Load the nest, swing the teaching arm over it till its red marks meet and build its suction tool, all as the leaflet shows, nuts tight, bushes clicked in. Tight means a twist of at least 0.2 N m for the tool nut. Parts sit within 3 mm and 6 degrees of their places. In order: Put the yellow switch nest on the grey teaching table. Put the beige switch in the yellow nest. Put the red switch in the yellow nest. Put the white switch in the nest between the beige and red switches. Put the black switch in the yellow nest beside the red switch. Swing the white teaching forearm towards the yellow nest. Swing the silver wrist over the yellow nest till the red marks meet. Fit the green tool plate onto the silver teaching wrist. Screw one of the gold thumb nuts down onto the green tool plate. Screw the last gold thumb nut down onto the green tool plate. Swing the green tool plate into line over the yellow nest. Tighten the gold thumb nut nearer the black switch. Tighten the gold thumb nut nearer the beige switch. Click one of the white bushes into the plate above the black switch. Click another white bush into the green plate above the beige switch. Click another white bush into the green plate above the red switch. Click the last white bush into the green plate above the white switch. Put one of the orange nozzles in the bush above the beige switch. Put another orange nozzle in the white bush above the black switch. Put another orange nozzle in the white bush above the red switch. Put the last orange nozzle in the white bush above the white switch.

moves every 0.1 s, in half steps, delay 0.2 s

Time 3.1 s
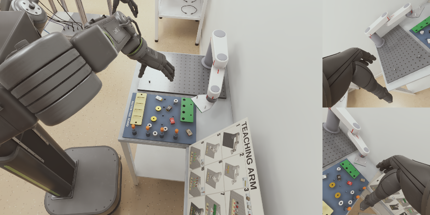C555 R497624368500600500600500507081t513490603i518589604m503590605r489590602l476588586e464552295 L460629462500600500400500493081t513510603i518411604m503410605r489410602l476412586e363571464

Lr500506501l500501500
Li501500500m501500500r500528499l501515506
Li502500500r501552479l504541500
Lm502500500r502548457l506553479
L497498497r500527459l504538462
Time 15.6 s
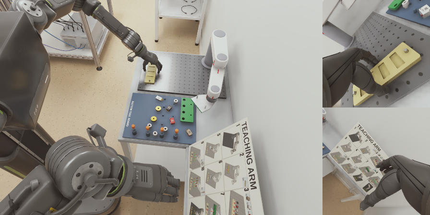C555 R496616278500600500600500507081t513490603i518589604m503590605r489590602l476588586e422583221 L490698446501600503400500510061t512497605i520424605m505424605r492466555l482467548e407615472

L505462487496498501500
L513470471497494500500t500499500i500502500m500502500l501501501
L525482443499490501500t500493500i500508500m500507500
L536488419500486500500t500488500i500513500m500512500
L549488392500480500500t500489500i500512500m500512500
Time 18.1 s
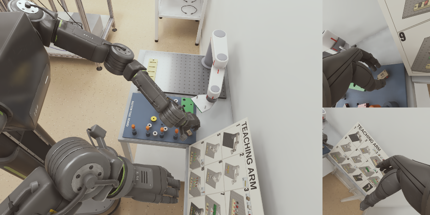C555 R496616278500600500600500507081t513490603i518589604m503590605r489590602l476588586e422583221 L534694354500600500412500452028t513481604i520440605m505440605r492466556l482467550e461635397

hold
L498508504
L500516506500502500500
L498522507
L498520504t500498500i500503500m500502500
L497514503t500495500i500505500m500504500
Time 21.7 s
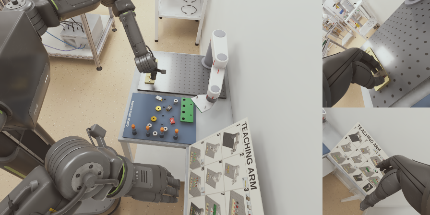C555 R496615278500600500600500507081t513490603i518589604m503590605r489590602l476588586e422583220 L492689429501600499486500401013t513475604i520450605m505449605r492465547l482465543e451597450

hold
hold
hold
hold
hold
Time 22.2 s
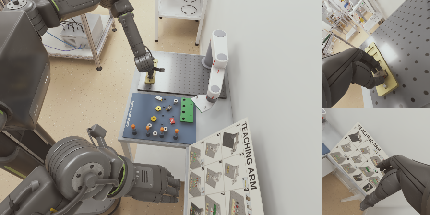C555 R496616278500600500600500507081t513490603i518589604m503590605r489590602l476588586e422583220 L489694434500600500492500400013t513475604i520450605m505449605r492465547l482465543e449599451

hold
hold
L497500503
hold
hold
L499498501
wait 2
L500500500501500501500
L501500499504500502500
hold
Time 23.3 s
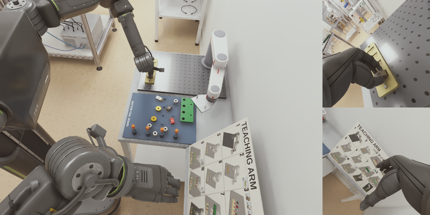C555 R496616278500600500600500507081t513490603i518589604m503590605r489590602l476588586e422583220 L489694434500600500492500400013t513475604i520450605m505449605r492465547l482465543e449599451

hold
L500502500
L500504500
hold
hold
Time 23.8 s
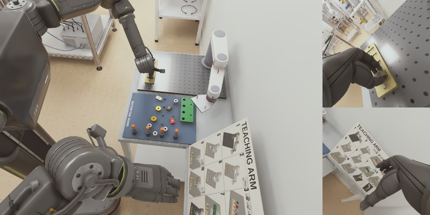C555 R496616278500600500600500507081t513490603i518589604m503590605r489590602l476588586e422583220 L489694434500600502492502400013t513475604i520450605m505449605r492465547l482465543e450600450

Lt500494499i500504499m500502499
Lt501500500i500501500m500501500
Lt500501500i500499500m500499500
Lt500501500i499498500m500498500
Lt500501500i500497500m500497500
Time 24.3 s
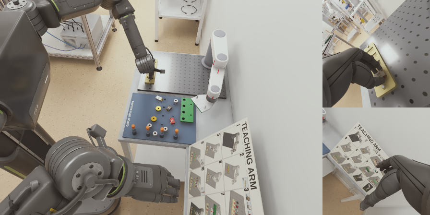C555 R496616278500600500600500507081t513490603i518589604m503590605r489590602l476588586e422583220 L490695434500600502492502400014t513476605i520450606m505449605r492465547l482465543e450600450

Lt500502500i500497500m500497500
Lt500504500i500494500m500495500r500501503l500500502
Lt500502500l500501503
Lr500502504l501502503
Lr500501505l500501504
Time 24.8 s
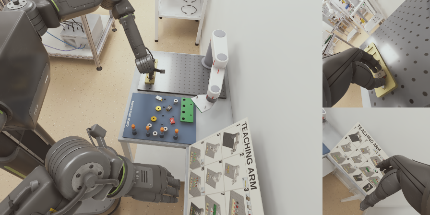C555 R496616278500600500600500507081t513490603i518589604m503590605r489590602l476588586e422583220 L490695434500600502492502400023t513479605i520444606m505444605r492465549l482466544e450600450

hold
Ll500500503
hold
Lr500500501
hold
Ll500500501
L499496501t500502500i500499500m500498500
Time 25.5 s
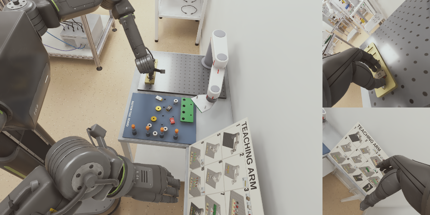C555 R496616278500600500600500507081t513490603i518589604m503590605r489590602l476588586e422583220 L490695434500600502492502400025t513479605i520442606m505442605r492467555l482467549e450600450

L499484501
L499472499497500500500
L505474485497508500500
L511484468497518500500
L523494443500532500500e528492471
L532500420500544500500e539494454
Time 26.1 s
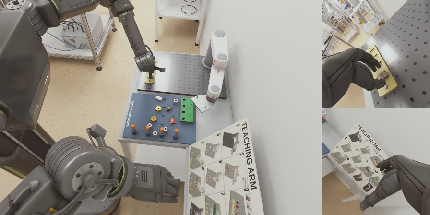C555 R496616278500600500600500507081t513490603i518589604m503590605r489590602l476588586e422583220 L490691433500600501490501401028t513481605i520441606m505440605r492467555l482467550e449598451

L542504396500556500500
L548504379500566500500
L550504370499572499500e547502428
L551506365497576500500
L551506363497576500500
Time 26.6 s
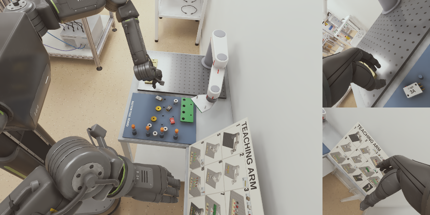C555 R496616278500600500600500507081t513490603i518589604m503590605r489590602l476588586e422583221 L498692414499600501457501410028t513481605i520441606m505440605r492467555l482467550e457598442

L551506363499576501500
L553504364499576499500e527524436
L551504368499572499500e518534450
L545504385499564499500e512542458
L536504405499554499500e511530462
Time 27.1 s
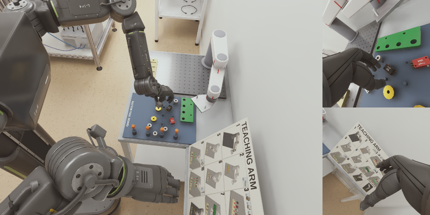C555 R496616278500600500600500507081t513490603i518589604m503590605r489590602l476588586e422583221 L509693387499600501417500444028t513481605i520441606m505440605r492467555l482467550e465600427

L527502430499540499500
L518500452499528499500
L511498473499518499500
L505498487
hold
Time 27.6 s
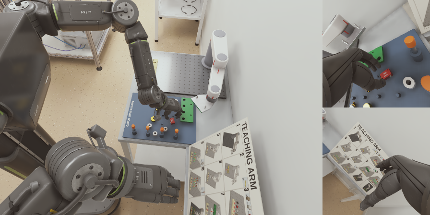C555 R496616278500600500600500507081t513490603i518589604m503590605r489590602l476588586e422583221 L515694370499600501404500473028t513481605i520441606m505440605r492467555l482467550e467605420

hold
hold
L497508500499502499500
L496518501499504499500e496524504
L496524501e494530506
L497524503t500496500i500504500m500503500e493534507
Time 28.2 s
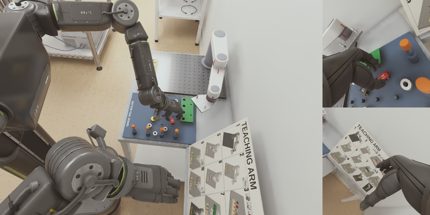C555 R496616278500600500600500507081t513490603i518589604m503590605r489590602l476588586e422583221 L516694369500600501403500476028t513481605i520441606m505440605r492467555l482467550e467605419

L497516503500500500500t500494500i500507500m500505500e496526501
L499508501500496500500t500494500m500505500
Lt500495500i500507500m500505500
Lt500495500i500506500m500505500
Lt500500499i500502500m500505500
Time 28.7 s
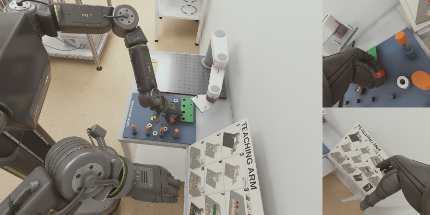C555 R496616278500600500600500507081t513490603i518589604m503590605r489590602l476588586e422583221 L516698369500600500403500477020t513477605i520445606m505444605r492467555l482467550e466610420

L497500503i500501499
Lt501493498i499505498m500502499l500500499
Lt501487497i499507498m500502498r500499498l500500498
Lt501484496i499508498m500503498r500500497l501500498
L499498501m500504498l501499498
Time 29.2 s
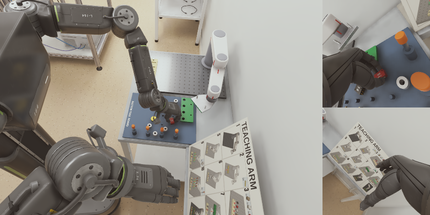C555 R496616278500600500600500507081t513490603i518589604m503590605r489590602l476588586e422583221 L516698369500600501403500475015t513477604i520449606m505449606r492467555l482467550e466611420

L499488501t502487496m500505497r500500498l501499498
L497476503i498509497r500500498
L495466513497496500500m500506498r500500498l500500498
L491464528497488500500
L482470559500476500500r500500498l500500498
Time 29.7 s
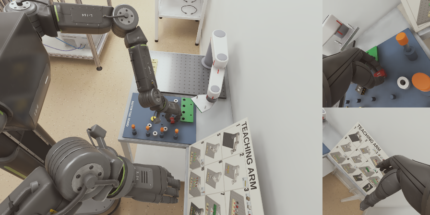C555 R496616278500600500600500507081t513490603i518589604m503590605r489590602l476588586e422583221 L516697369500600501403500475012t512474604i520450606m505448605r492466552l483466547e466610420

L471480588500462500500e482484553
L462486619500450500500e473488567
L456490642500440500500r500499498l500499498e464484578
L452490656500434500500
L452490662501430501500
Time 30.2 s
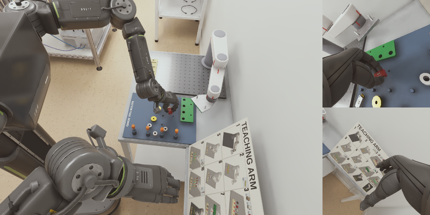C555 R496616278500600500600500507081t513490603i518589604m503590605r489590602l476588586e422583221 L512692381500600500409500458012t512474604i520450606m506448605r492467549l482466545e463606430

L451490663501428501500e443490585
L449490664501428501500r499499499e439488581
L448490663501428501500e436492575
L449490664501430501500e433494569
L449492661501430501500e435492562
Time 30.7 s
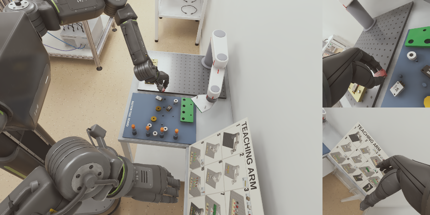C555 R496616278500600500600500507081t513490603i518589604m503590605r489590602l476588586e422583221 L503690413500600499438499422012t512474604i520450606m506448605r492465547l482465543e453604447

L451494654501434501500e438492554
L459504633503442500500e450498540
L465516605503454500500e470504523
L477528569501470501500
L488530536
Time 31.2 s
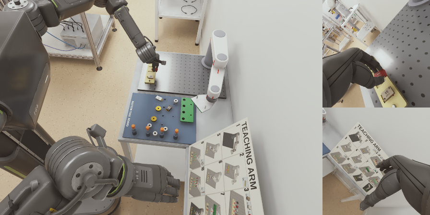C555 R496616278500600500600500507081t513490603i518589604m503590605r489590602l476588586e422583220 L495688441500600499476499403012t512474604i520450606m506448605r491465547l482465543e439602460

L494522514
hold
hold
hold
hold
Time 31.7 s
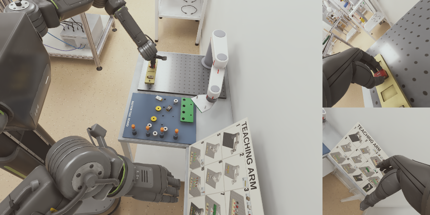C555 R496616278500600500600500507081t513490603i518589604m503590605r489590602l476588586e422583221 L491694452499600500493499400012t512474604i520450606m506448605r491465547l482465543e438604461

L499500499503496497500
L496500496506492494500
L497502494507490493500
L496504496
L497504497
L500504500
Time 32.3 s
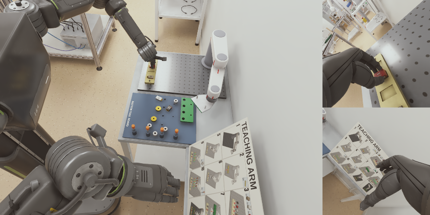C555 R496616278500600500600500507081t513490603i518589604m503590605r489590602l476588586e422583221 L491694452501600501495502400012t512474604i520450606m506448605r491465547l482465543e438605460

L500504500t503487496m499506497r500499500
hold
Lt501493499i500504499m500503499
Lt499500500i500501500m501500500r500501500
Lt499501500i500499500m501499500
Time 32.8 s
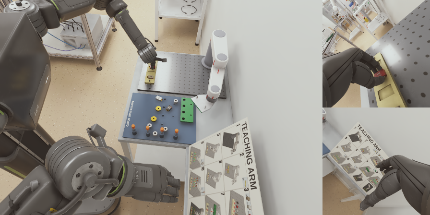C555 R496616278500600500600500507081t513490603i518589604m503590605r489590602l476588586e422583221 L491695452502600503497503400012t513474604i520450606m505449605r491465547l482465543e439606459

Lt500502500i499498500m500498500
Lt500502500i499498500m500498500
Lt500503500i500497500m500497500
Lt500507500i500493499m500495500r500500503l500500502
Lt500508500i500495499m499496500r500501503l500501503
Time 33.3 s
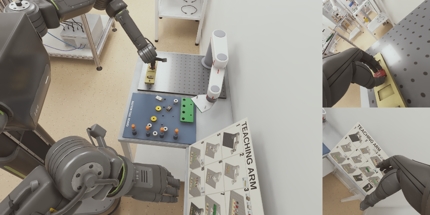C555 R496616278500600500600500507081t513490603i518589604m503590605r489590602l476588586e422583221 L491695452503600503497503400016t512475604i520448606m506446605r492465547l482465543e439606459

Lt500507500r500501506l501502503
Lt500505500l500501504
hold
Lr500500502
Lr500500502l500500501
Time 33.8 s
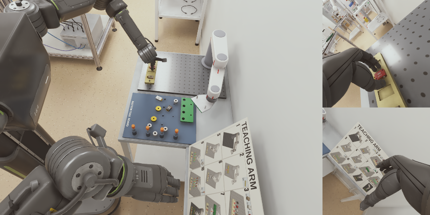C555 R496616278500600500600500507081t513490603i518589604m503590605r489590602l476588586e422583221 L491695452503600503497503400028t513482604i520442605m505441605r492467553l482467547e439606459

Ll500500501
Lt500501501
Ll501500501
L499496501t500502501i500499500m500499500
L499484501497500503500t500502500
L499472499494500506500
L502472484494504506500t500498500e504480499
L505482468496510504500t500497500e513484490
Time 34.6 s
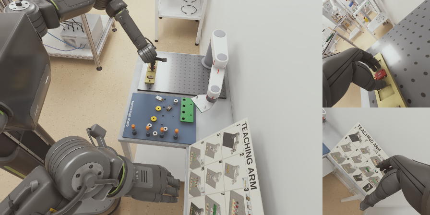C555 R496616278500600500600500507081t513490603i518589604m503590605r489590602l476588586e422583221 L491695452502600503497503400030t513484605i520441605m505441605r492466555l482467550e439606460

L511492442499516501500e529490478
L515496420500522500500e540492467
L519498396500528500500e556492452
L521498380500532500500e561488445
L523498370499536501500e567494431
